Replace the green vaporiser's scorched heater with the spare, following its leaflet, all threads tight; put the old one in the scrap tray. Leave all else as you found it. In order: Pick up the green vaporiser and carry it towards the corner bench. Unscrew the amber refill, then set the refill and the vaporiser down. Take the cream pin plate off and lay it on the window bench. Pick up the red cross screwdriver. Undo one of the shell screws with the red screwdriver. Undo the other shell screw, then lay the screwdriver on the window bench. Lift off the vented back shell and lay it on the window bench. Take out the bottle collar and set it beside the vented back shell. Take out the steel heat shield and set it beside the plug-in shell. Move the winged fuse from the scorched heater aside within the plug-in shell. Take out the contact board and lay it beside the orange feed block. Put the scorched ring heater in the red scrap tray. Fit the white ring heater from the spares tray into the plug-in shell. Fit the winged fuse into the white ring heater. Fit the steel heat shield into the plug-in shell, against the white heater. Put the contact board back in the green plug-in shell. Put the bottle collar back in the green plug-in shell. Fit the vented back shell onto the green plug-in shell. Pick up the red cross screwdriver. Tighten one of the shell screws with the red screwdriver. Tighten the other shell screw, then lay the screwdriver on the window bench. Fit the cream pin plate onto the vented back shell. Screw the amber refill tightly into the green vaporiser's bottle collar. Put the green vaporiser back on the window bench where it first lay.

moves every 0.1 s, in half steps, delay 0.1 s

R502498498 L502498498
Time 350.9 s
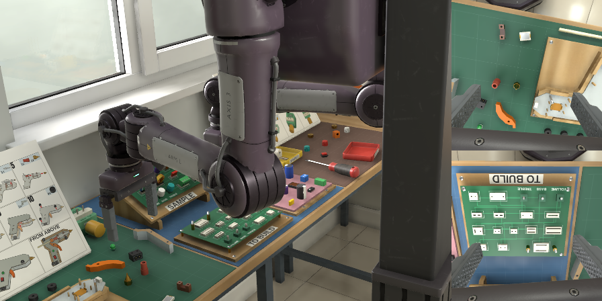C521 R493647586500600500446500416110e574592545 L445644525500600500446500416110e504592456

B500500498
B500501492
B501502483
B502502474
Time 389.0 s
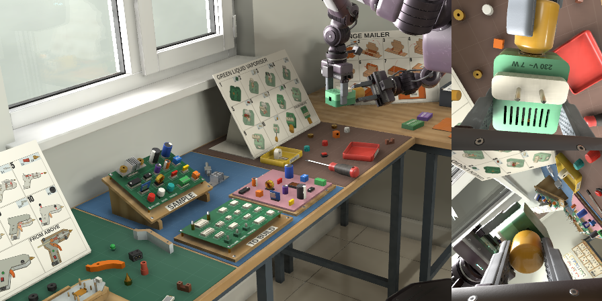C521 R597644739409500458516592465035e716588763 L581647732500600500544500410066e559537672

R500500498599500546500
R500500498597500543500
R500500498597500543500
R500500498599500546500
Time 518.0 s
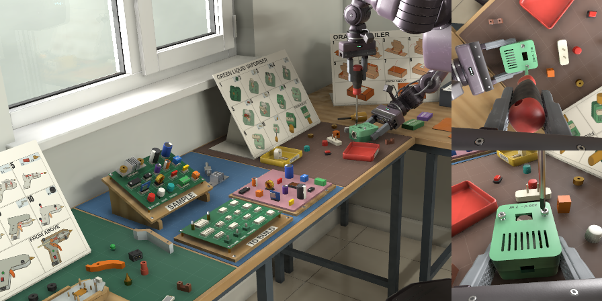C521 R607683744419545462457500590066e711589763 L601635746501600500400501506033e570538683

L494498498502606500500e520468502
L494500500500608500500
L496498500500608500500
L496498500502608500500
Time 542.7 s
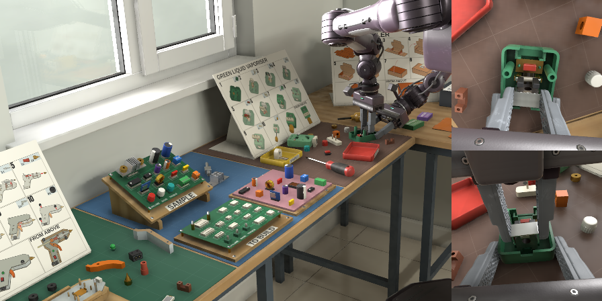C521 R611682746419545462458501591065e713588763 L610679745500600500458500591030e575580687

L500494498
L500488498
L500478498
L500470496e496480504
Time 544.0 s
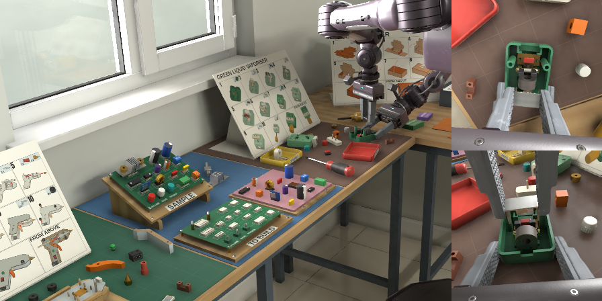C521 R611682746419545462458501591065e713588763 L610670745500600500458500591030e572574686

L438490467
L425502462500498500500
L432522467
L454542476
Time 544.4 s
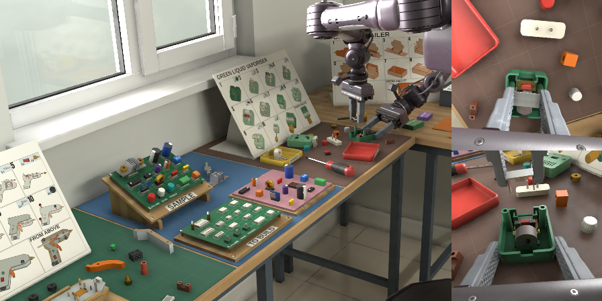C521 R611682746419545462458501591065e713588763 L595669739500600500457499590030e561573678

L477552486
L492548493
L500540498500500500500
L500528498500500500511
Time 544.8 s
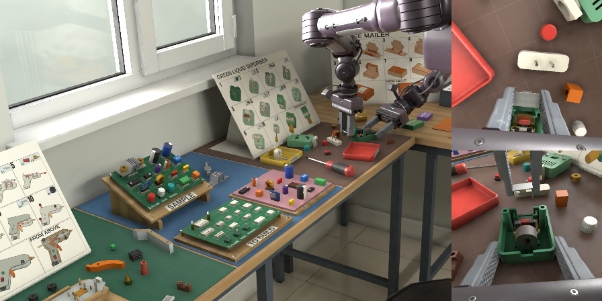C521 R611682746419545462458501591065e713588763 L591680736500600500457500590030e562579677

L500514498
hold
hold
hold
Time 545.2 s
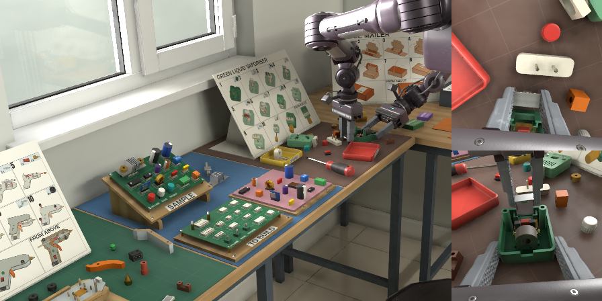C521 R611682746419545462458501591065e713588763 L591682736500600500457500590031e562580677

hold
hold
hold
L500476498e498482504
L500454498500500500490
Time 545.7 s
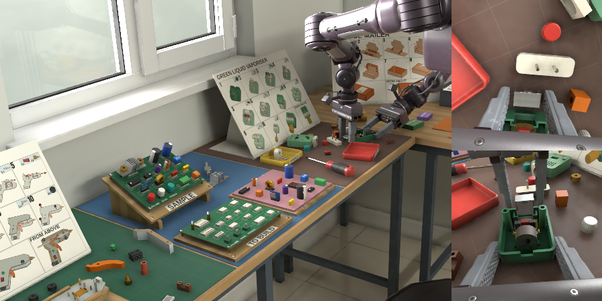C521 R611682746419545462458501591065e713588763 L591682736500600500457500590041e562578677

L506448500
L518454505
L537466517
L556480524
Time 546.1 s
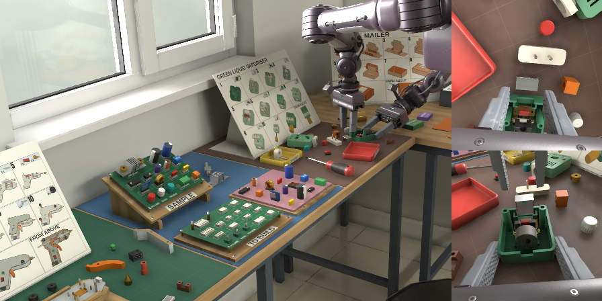C521 R611682746419545462458501591065e713588763 L593672738500600500457500590031e563574679

L560494527
L552506522
L533520513502502498500
L512532503
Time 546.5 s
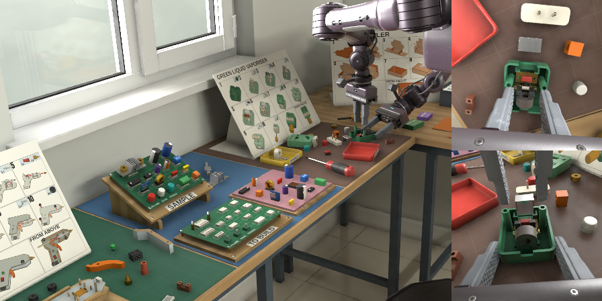C521 R611682746419544462458501591065e713588763 L606672744500600500457500590031e571576685

L502530498
L500522498
L500512498
hold
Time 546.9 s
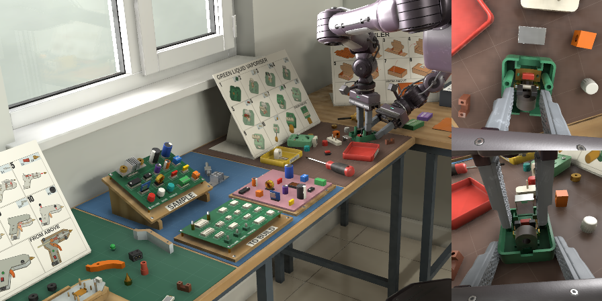C521 R611682746419545462458501591065e713588763 L607678744501600500458500591031e572579685

hold
L498498498500500500469
hold
hold
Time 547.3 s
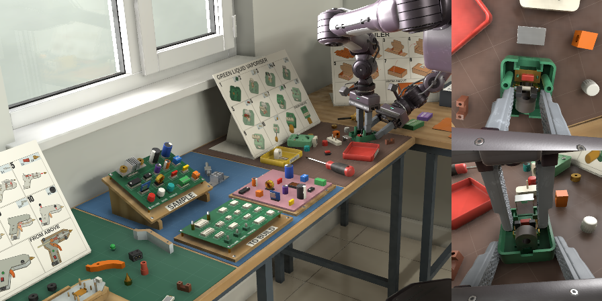C521 R611682746419545462458501591065e713588763 L606678744500600500458500591031e572579685

hold
hold
hold
hold
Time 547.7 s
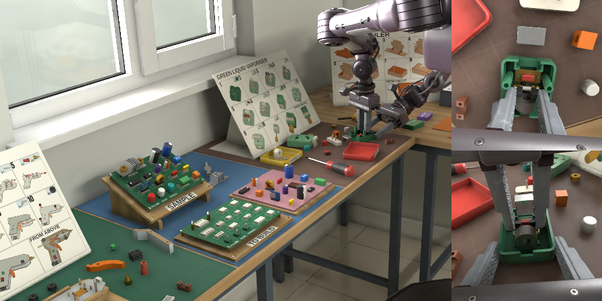C521 R611682746419545462458501591065e713588763 L606678744501600500458500591025e572579685

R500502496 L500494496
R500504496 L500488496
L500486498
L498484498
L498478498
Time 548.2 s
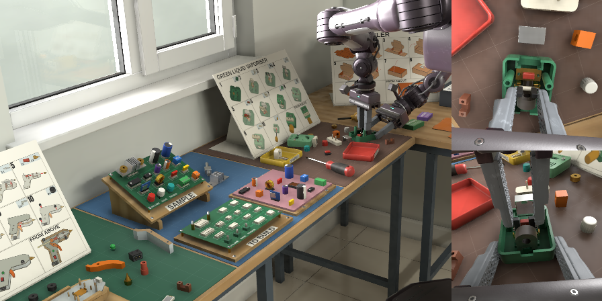C521 R611682746419544462458501591065e713588763 L607676744500600500458500591025e572578685

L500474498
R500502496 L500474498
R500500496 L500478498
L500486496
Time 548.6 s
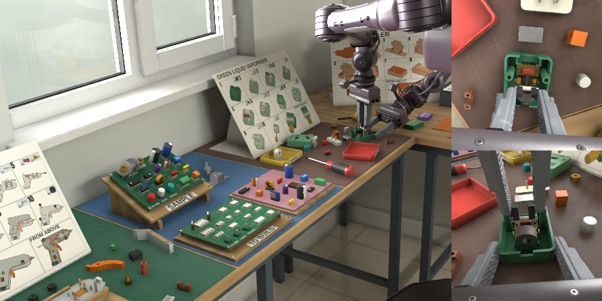C521 R611682746419544462458501591065e713588763 L606671744500600500458500591026e570575685

hold
hold
hold
L518500505498500506500
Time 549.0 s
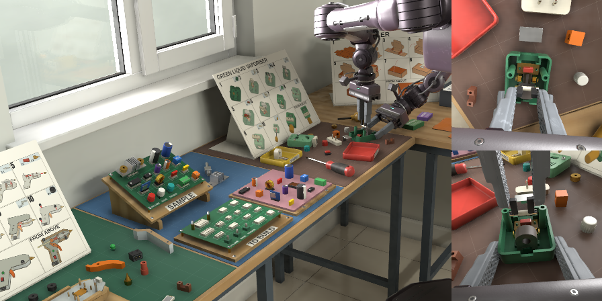C521 R611682746419545462458501591065e713588763 L606670744500600500458500591025e570575685

L535502515495500512500
L541508517493500514500
R500500498 L533516513495500514500
L516526503
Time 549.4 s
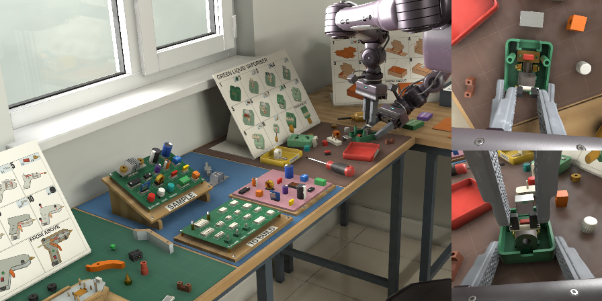C521 R611682746419544462458501591065e713588763 L613671747493600496458501591025e584576692

L498534496500500502500
L492532495
L496524498500500500510e514508501
L500512498502500500508e508502503
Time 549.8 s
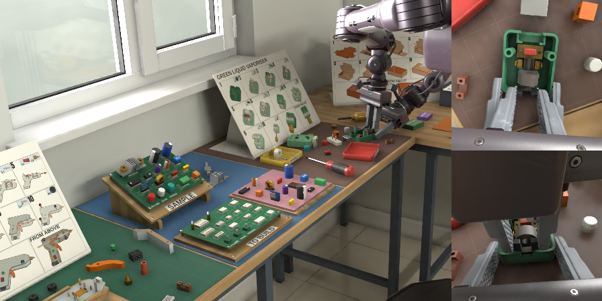C521 R611682746419545462458501591065e713588763 L614678747490599495458500591025e587579693

hold
hold
hold
L500500496
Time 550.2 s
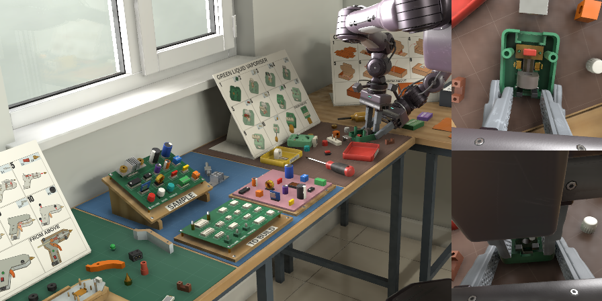C521 R611682746419545462458501591065e713588763 L614679747490599496458500591033e587579693

hold
hold
hold
L500480498
L500464498
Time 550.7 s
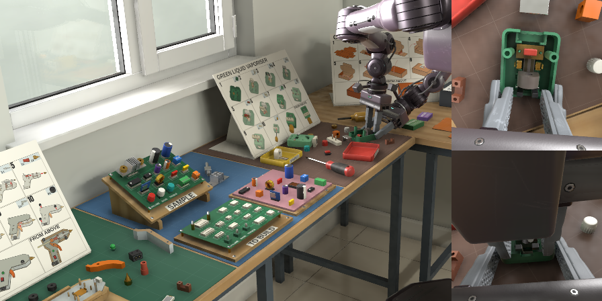C521 R611682746419545462458501591065e713588763 L614679747490599496458500591033e587578693

L498460496
L496460496498506500482
L490466493496542496500
L485472491497578492500e472452496
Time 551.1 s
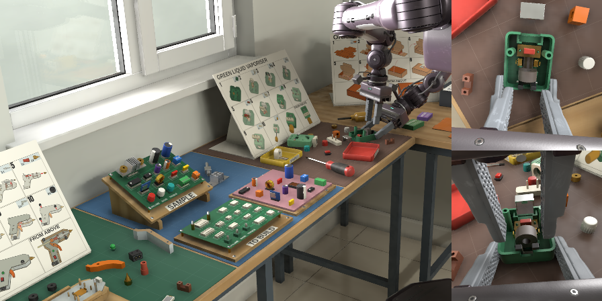C521 R611682746419545462458501591065e713588763 L614670747490599496464501593033e583573692

L473488486497594490500e468450494
L467500481495598492500e473462490
L465506481497598492500e471480488
L467508483499598492500
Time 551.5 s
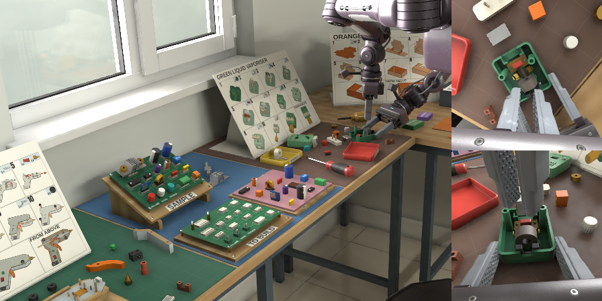C521 R611682746419545462458501591065e713588763 L609668745494600497526504597015e577565691

L473516484501598492500
L481524489501592492500
L490536493500562496500
L498544496502528498500
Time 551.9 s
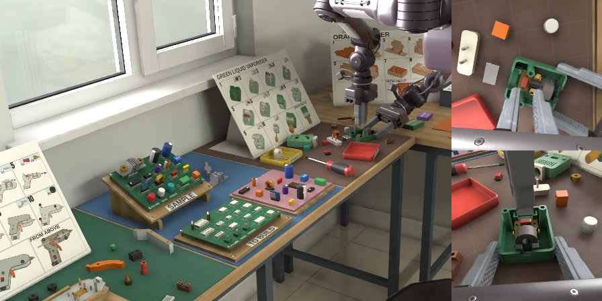C521 R611682746419545462458501591065e713588763 L603672742499600499584501554015e572562688

L500540498
L498528498502502500485
L500514498500500500500
L500504498
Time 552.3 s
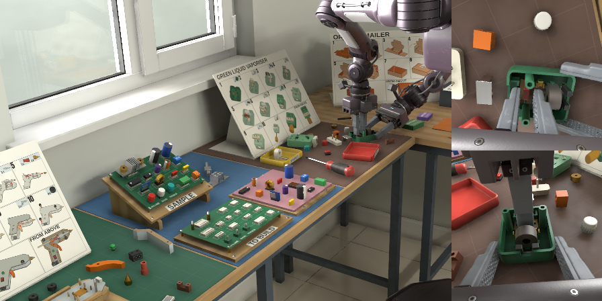C521 R611682746419545462458501591065e713588763 L602681742500600500591500542015e574567689

hold
hold
hold
hold
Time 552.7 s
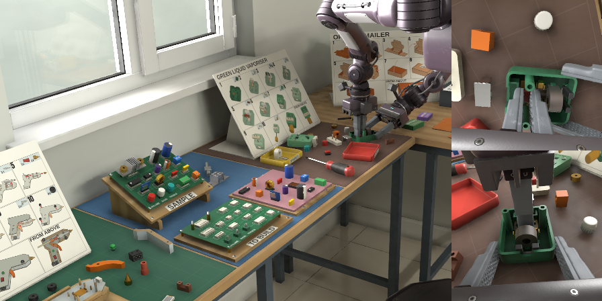C521 R611682746419545462458501591065e713588763 L602682742500600500591500542007e574567689

L500492498
L500482498
L500468498
L498458496
L498458496
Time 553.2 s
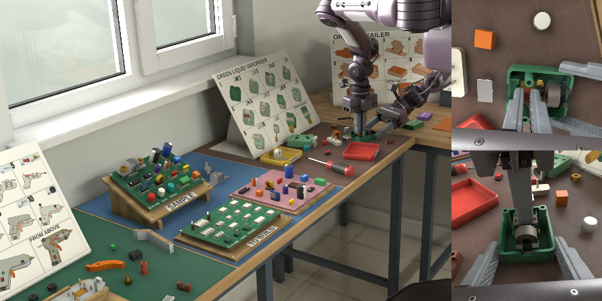C521 R611682746419545462458501591065e713588763 L602677742500600500590500543007e572563688

L500464498
L500478498
hold
hold
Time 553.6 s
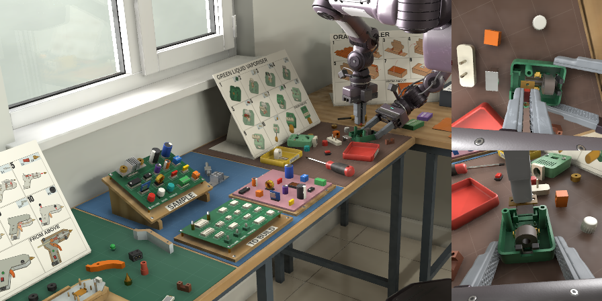C521 R611682746419545462458501591065e713588763 L602670742500600500591500542007e571560687

hold
L483492507
L462484519
L439488532e506492504
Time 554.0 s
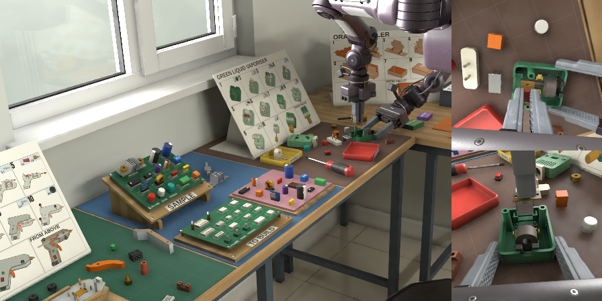C521 R611682746419545462458501591065e713588763 L598669744500600500591500543007e571559687

L423496540
L416498548502498500500
L420504544e519534511
L437522533e525560514
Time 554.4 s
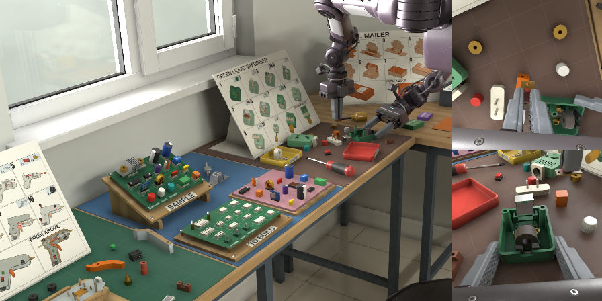C521 R611682746419545462458501591065e713588763 L583669753500600500590500543007e573560688

L456542523e539572517
L479550510e543566513
L494548500
L500540494
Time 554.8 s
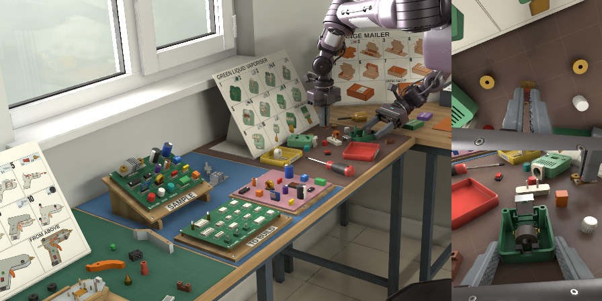C521 R611682746419545462458501591065e713588763 L575679758501600500590500543007e581575691

L500528494500500500511
L500514496
hold
hold
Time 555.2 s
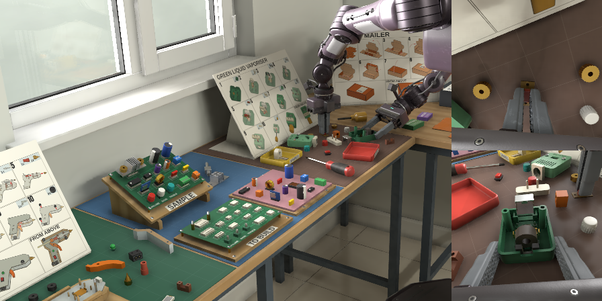C521 R611682746419545462458501591065e713588763 L575683758501600500590500543008e584578692

hold
hold
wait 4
L503496492
hold
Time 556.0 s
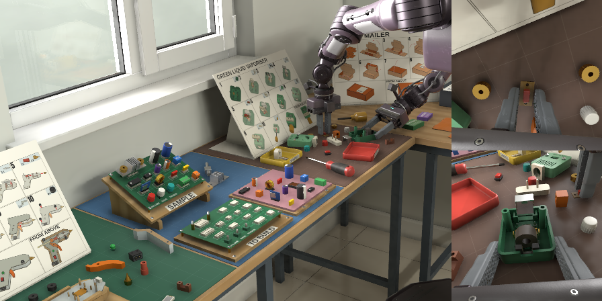C521 R611682746419545462458501591065e713588763 L575684758500600500590500543018e584579692

hold
hold
L500482494
L500466494500496500514
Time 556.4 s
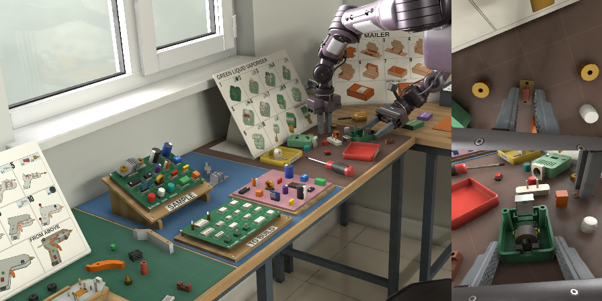C521 R611682746419545462458501591065e713588763 L575683758500600500590500543018e584578691

L505454492500476500500
L515450487500454500500
L542452479500434500500
L568460471500418500500
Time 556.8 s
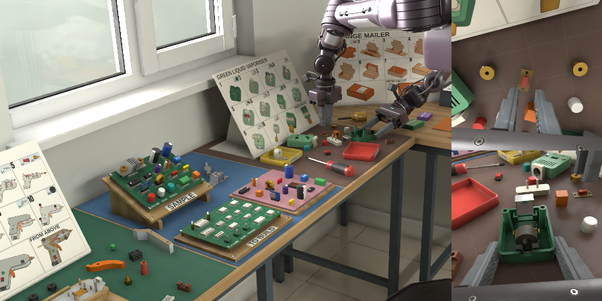C521 R611682746419545462458501591065e713588763 L578673757500600500576500565032e574571688

L583474466500410500500
L589486463500408500500
L591490465498408500500
L587494466498412500500e514514505
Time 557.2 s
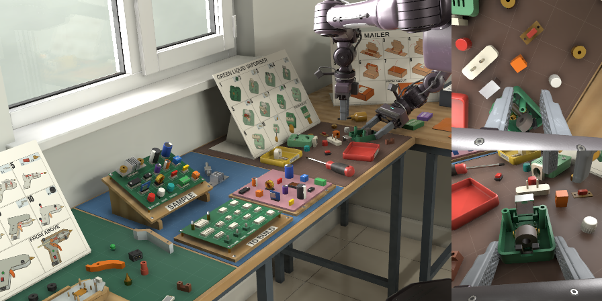C521 R611682746419545462458501591065e713588763 L596668749500600500518500598032e571575685

L568514473500420500500e517512509
L544532481500432500500
L523542488500456498500
L506544494500478498500
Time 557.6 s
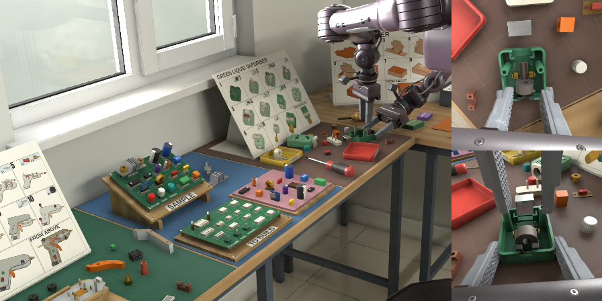C521 R611682746419545462458501591065e713588763 L610672745500600500463500593032e574580686

L500538496500492500500
L500528498500500500468
L498514498
hold
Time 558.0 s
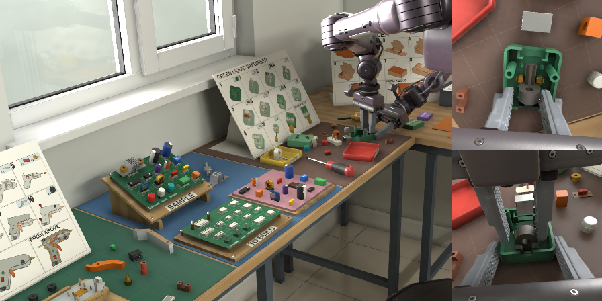C521 R611682746419545462458501591065e713588763 L610680745500600500458500591032e576583686

hold
hold
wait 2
L500492496
L500484496
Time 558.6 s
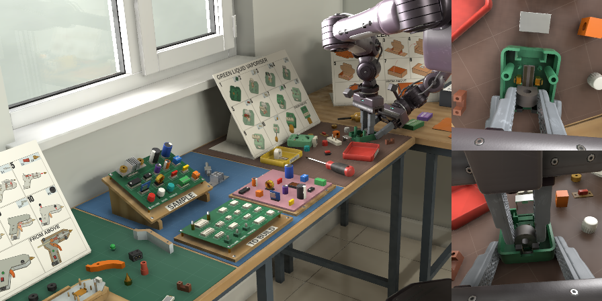C521 R611682746419545462457501590065e713588763 L610680745500600500458500591025e575583686

L500468496
L500456496
L498454498
L500460498e496470506
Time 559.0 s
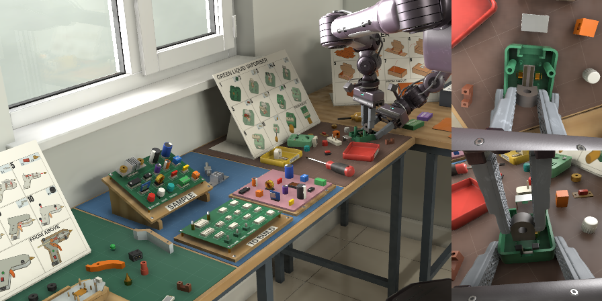C521 R611682746419545462457501590065e713588763 L610673745500600500458500591025e573579685

L500476498e500476506
hold
hold
hold
hold
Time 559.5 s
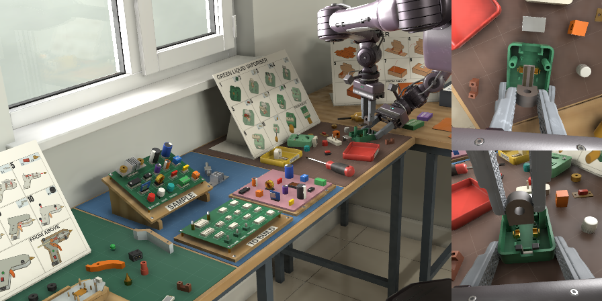C521 R611682746419545462457501591065e713588763 L610669745500600500458500591025e572576686

L500500500
hold
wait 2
L497478490500498500500e490482497
L492462475e475462490
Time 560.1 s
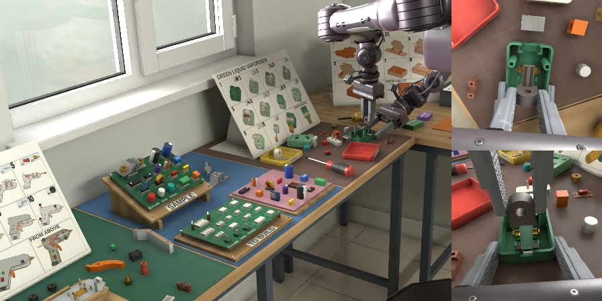C521 R611682746419545462457501591065e713588763 L610669745500600500458500591025e572575686

L484472447e458458477
L478492418500498500500e443472460
L473504406e438490447
L473508406500498498500
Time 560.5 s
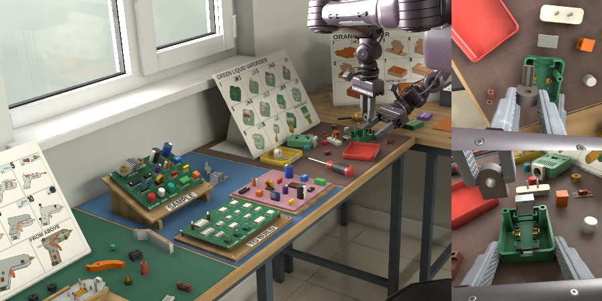C521 R611682746419545462457501591065e713588763 L606664732500600501456499590025e560569677

L477508412
L480508422
L483514435498498500500
L486522449
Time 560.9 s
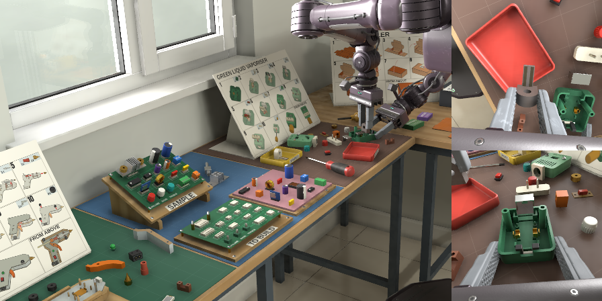C521 R611682746419545462458501591065e713588763 L601666713501600501455500590025e550570665

L490530469500498500500
L497530490
L500518498
L502506498
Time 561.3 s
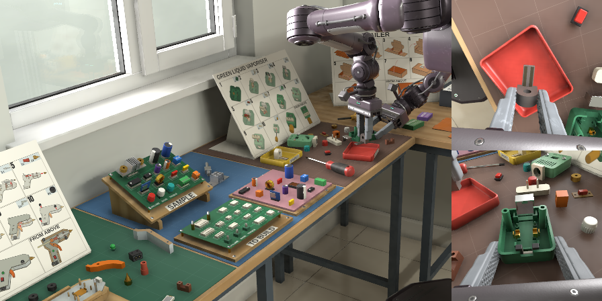C521 R611682746419545462458501591065e713588763 L599672708501600500454500589025e549573663

hold
hold
L502516500
L504534502
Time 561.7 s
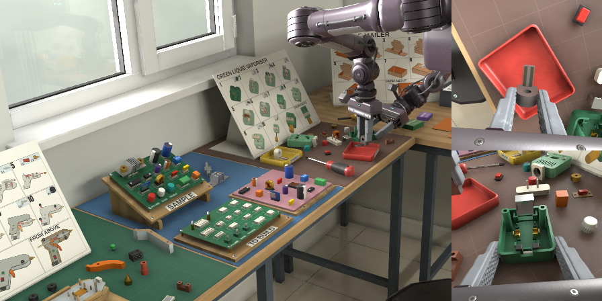C521 R611682746419545462458501591065e713588763 L600673708501600500454500589025e550574663

L502534502
L500526498502500500511
L500514496
hold
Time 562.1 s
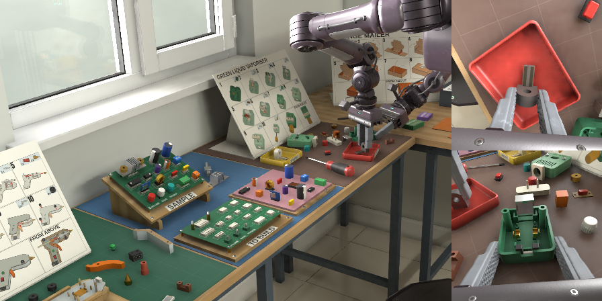C521 R611682746419545462458501591065e713588763 L600680709501600501454500589025e551577664

hold
hold
hold
hold
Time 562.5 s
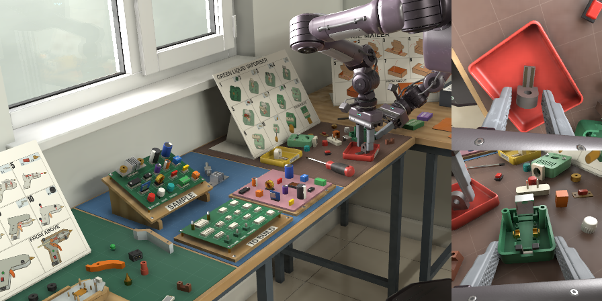C521 R611682746419545462458501591065e713588763 L600680709501600501454500589036e551578664

hold
L500468500e496478502
L498440500500498500503e490462499
L490438497498482500500
L478452496498464500500
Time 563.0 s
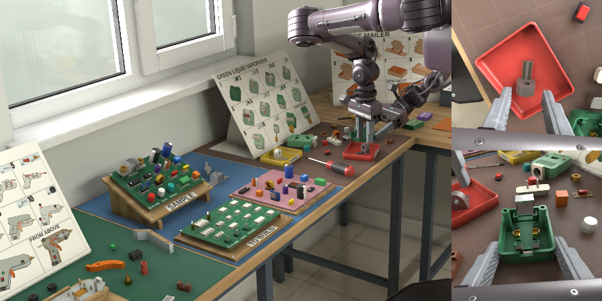C521 R611682746419544462458501591065e713588763 L599671709501600501449500586036e549572663

L450470496500448498500
L420486498500436500500
L406496497498432500500
L404500497498430500500
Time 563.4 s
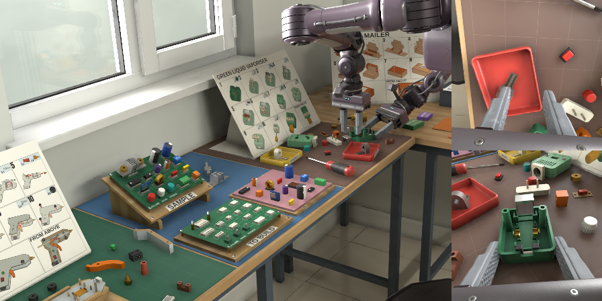C521 R611682746419545462458501591065e713588763 L584666709501600500416501554039e544571652

L404502497500428500500e485496459
L404502497500428500500
L404502497500428500500
L404502497500428500500
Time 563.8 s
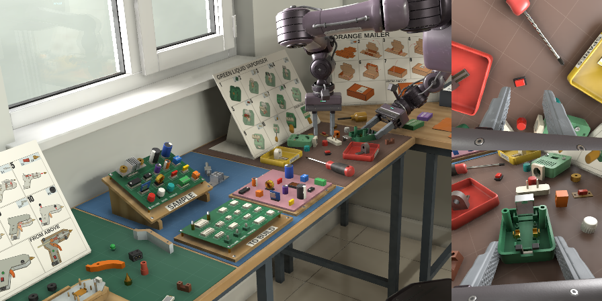C521 R611682746419545462458501591065e713588763 L562667708501600500400501501039e540570643

L404500497500428502500
L406500497500430502500
L414500498500434500500
L422502498500440500500e501502508
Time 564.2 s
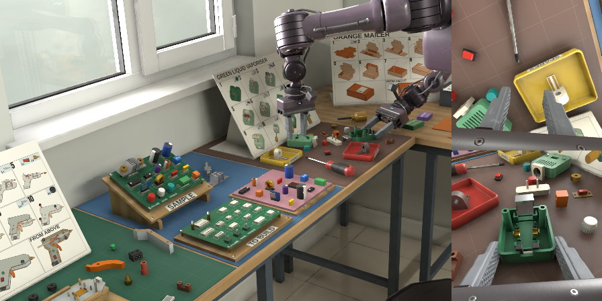C521 R611682746419545462458501591065e713588763 L541667708501600500414501449039e540572639

L436508497500450502500e503504512
L452516498500456502500e505512512
L474526498500464500500e505516514
L492530499500474500500
